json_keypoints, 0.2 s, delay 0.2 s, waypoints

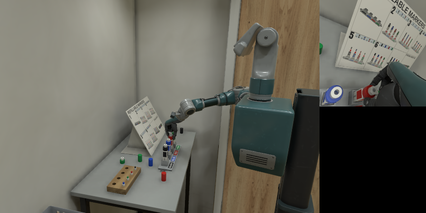R 520 -294 111, -1 0 -100, 97 -26 -1, 12, tips 15 27 125, 16 62 126, 6 45 70, -10 42 61, -22 41 55. Base. Camera 1 799 617, 46 -85 -26, -88 -48 1
{"arm": {"points": [521.2, -293.3, 230.8, 504.7, -289.7, 110.9, 535.5, -298.0, 110.7], "thumb": [15.0, 26.5, 125.0], "index": [15.6, 61.9, 125.5], "middle": [6.5, 45.0, 69.7], "ring": [-10.2, 41.5, 61.3], "little": [-22.2, 41.0, 55.1]}, "base": [0.0, 0.0, 0.000]}

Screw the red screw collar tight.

{"arm": {"points": [521.3, -293.8, 232.2, 502.7, -288.9, 112.2, 539.8, -298.5, 112.2], "thumb": [13.4, 22.7, 124.7], "index": [16.6, 67.1, 125.7], "middle": [6.5, 44.9, 68.9], "ring": [-10.2, 41.5, 61.5], "little": [-21.8, 41.1, 54.1]}, "base": [0.0, -0.1, 0.000]}
